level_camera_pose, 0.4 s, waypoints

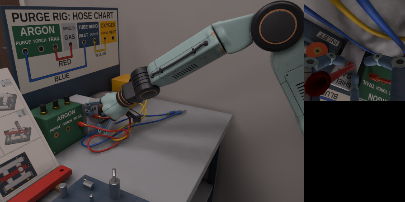R -185 359 745, -67 64 38, -48 1 -88, 42, tips 0 -30 133, 26 15 131, -23 14 132. Base. Camera 419, 1 36 93, 100 -2 0
R454590436433564538452501412042t500500500i500500500m500500500 B500500500

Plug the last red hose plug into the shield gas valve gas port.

R459584435444576533450501413044t500503500i505503501m499499501
